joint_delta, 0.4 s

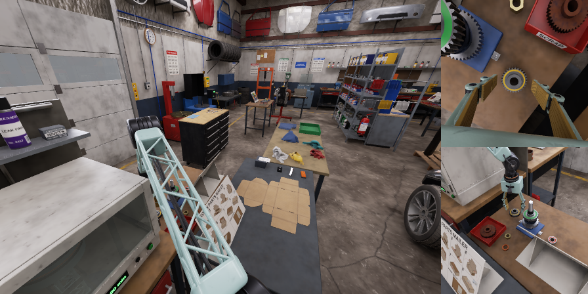R joints 33 68 77 0 35 -56, 804 -506 55, 0 0 -100, -38 92 0, 102. Torso joints 287. Camera 16 126 989, 36 -83 -43, -92 -40 0

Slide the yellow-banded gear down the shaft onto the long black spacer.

R500520490500488500500
